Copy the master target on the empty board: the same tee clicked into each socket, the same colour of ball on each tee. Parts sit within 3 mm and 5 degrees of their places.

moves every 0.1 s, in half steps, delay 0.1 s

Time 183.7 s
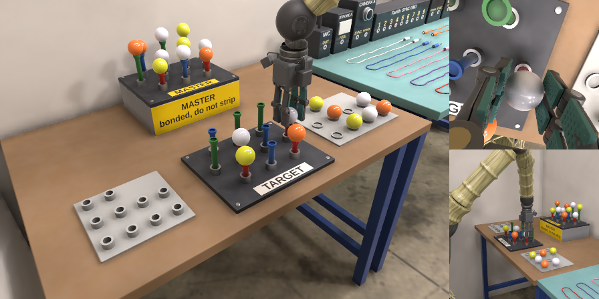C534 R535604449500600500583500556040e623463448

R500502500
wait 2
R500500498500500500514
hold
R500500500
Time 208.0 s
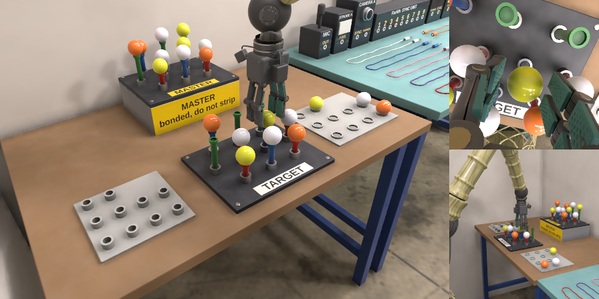C534 R519593438500600500583500556054e601449420

R521406510e573470490
R542422519e580474495
R568456533e581482507
R587488545e580492517
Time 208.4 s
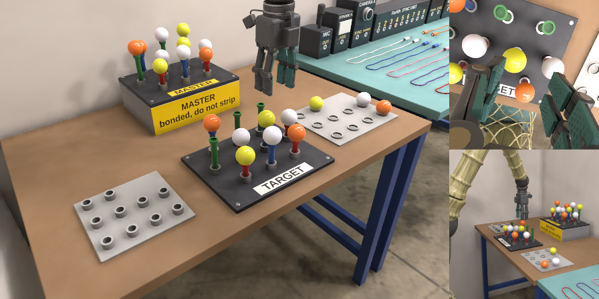C534 R526575441499600500583501556054e615443418

R596514550e573500522
R596530548e565504523
R596534548e561506521
R596536548e559508522
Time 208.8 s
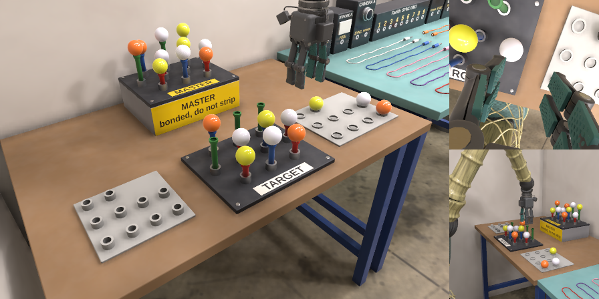C534 R546579451499600499583501556054e632442422

R596534548e559510520
R596536548e557510520
R594536546e556512518
R594536546e556514516
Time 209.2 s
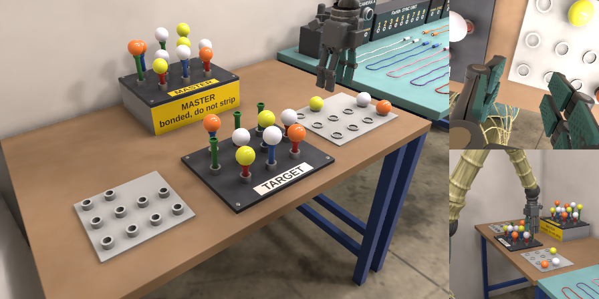C534 R567586461499600499583501556054e646444427

R596534548e556516514
R596534548e556516514
R594534548e554516514
R594536546e550516513
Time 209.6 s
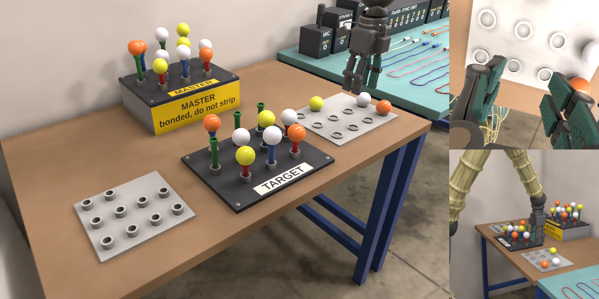C534 R588594470499600499583501556054e660448431

R587534543e525508503
R577534538e502500500
R560532532e484496500
R545528523e476496501
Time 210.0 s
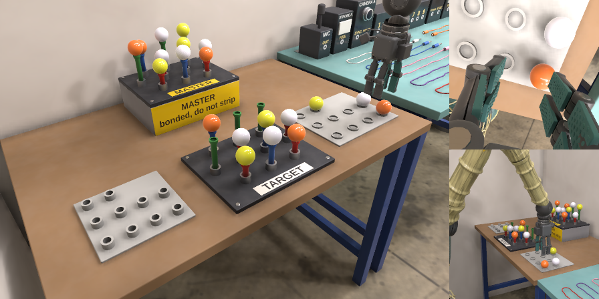C534 R605601479499600499583501556054e668451432

R530522515e480498502
R515516506e489502505
Re490500503
hold
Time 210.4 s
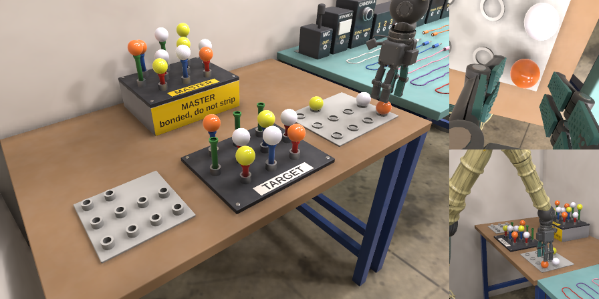C534 R611606481500600499583501556054e665451433

hold
R498500498
R498504500
R500516500
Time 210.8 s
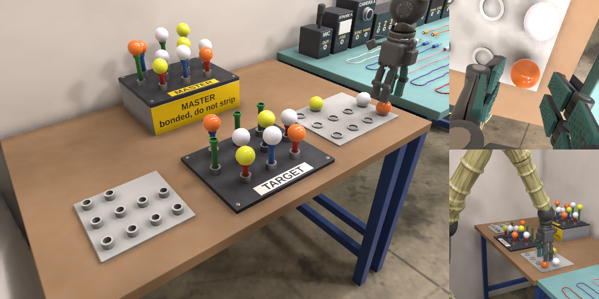C534 R611606481500600500583500556054e664451434

R500530500e484512520
R500542500e477518529
R500546500e473520531
R500536500e476516523
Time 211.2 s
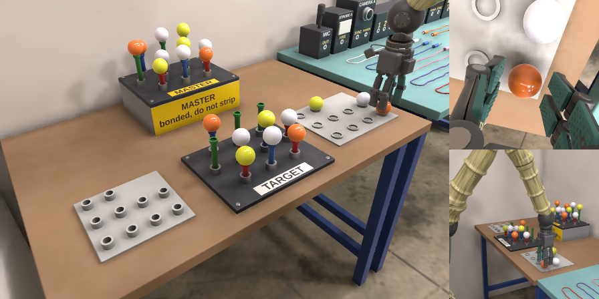C534 R611613482500600499583500556054e661454438

R500522500e483510514
R500508498e493504507
Re498500502
hold
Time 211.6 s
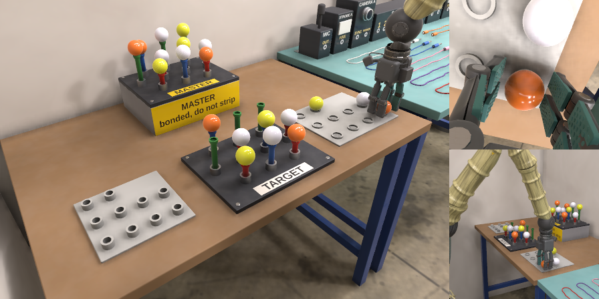C534 R611617481500600500583500556054e658456441

R498498500500500500478
hold
R500500500
hold
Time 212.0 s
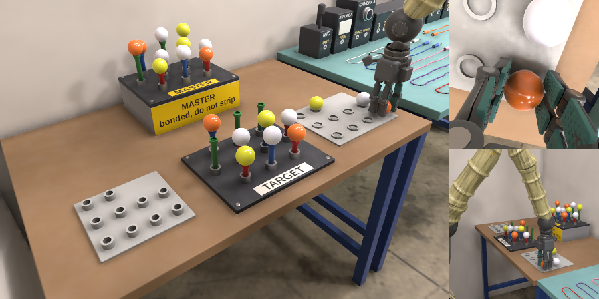C534 R611617482500600500583500556040e658456441

hold
hold
R500482498
R498462498
R495432494e537472456
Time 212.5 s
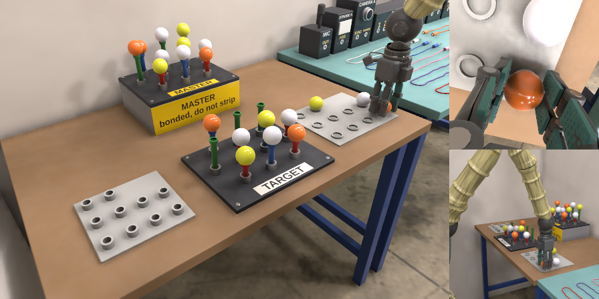C534 R611616482500600499583500556040e658455441

R487410491e527458437
R466406480e496452430
R440418466e467454435
R421442456e450464451
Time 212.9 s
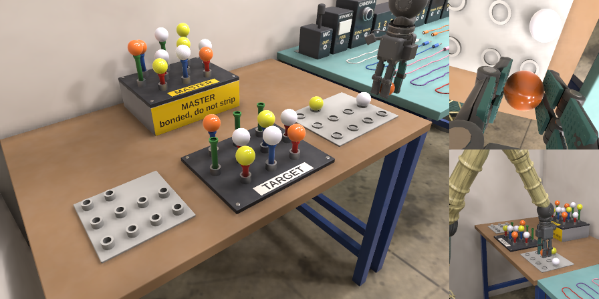C534 R607599480500600500583500556040e662447428

R412464451e446476470
R408480448e441484480
R404488446e438490485
R401490445e434492487
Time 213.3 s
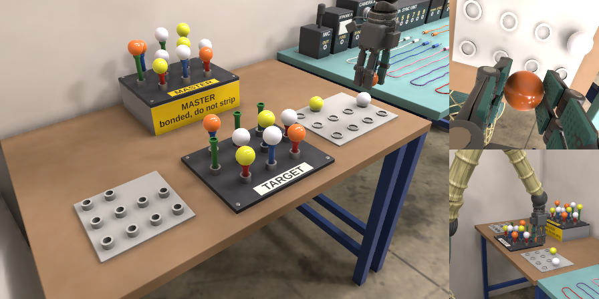C534 R589590470501600500583500556040e649441420

R401490445e434494487
R401490445e436496485
R401490445e436498483
R401490445e436500483
